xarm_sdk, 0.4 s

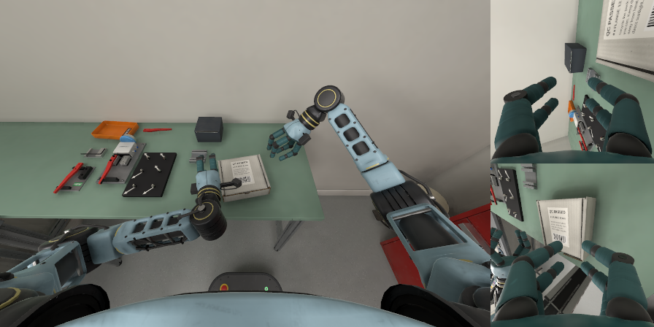R 513 -109 1004, -13 56 -82, 16 -80 -57, 26, tips 18 -21 131, 19 21 131, -19 21 131, -19 -21 131. L 459 120 999, 93 18 -31, -30 -5 -95, 44, tips 18 30 131, 19 -30 131, -19 -30 131, -19 30 131. Base. Head 0 52. Camera 129 -1 1433, 61 0 -79, 0 -100 0
right.set_servo_cartesian([512.7, -108.6, 1004.3, -145.0, 0.9, 12.0])
right.set_gripper_position(199)
right.move_thumb(18.1, -21.0, 130.8)
right.move_index(18.6, 21.3, 131.0)
right.move_middle(-18.6, 21.2, 130.7)
right.move_ring(-18.6, -21.0, 131.0)
left.set_servo_cartesian([459.5, 120.5, 999.5, -107.9, 0.3, -79.0])
left.set_gripper_position(334)
left.move_thumb(18.4, 29.8, 131.2)
left.move_index(18.6, -30.2, 131.4)
left.move_middle(-18.6, -30.0, 131.3)
left.move_ring(-18.6, 29.7, 130.9)
base.move(0.0, 0.0, 0.0)
head.move(0.0, 52.0)

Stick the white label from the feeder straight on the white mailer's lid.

right.set_servo_cartesian([526.7, -140.5, 1020.2, -135.0, 0.9, 11.6])
right.set_gripper_position(201)
right.move_index(18.6, 21.3, 130.7)
right.move_middle(-18.6, 21.2, 130.6)
right.move_ring(-18.6, -21.4, 131.2)
left.set_servo_cartesian([459.6, 120.4, 999.2, -107.9, 0.2, -79.0])
left.set_gripper_position(333)
left.move_thumb(18.4, 29.8, 131.3)
left.move_index(18.6, -30.3, 131.3)
left.move_middle(-18.6, -30.0, 131.2)
left.move_ring(-18.6, 29.8, 131.2)
base.move(0.0, 0.1, 0.0)
head.move(-0.1, 52.0)
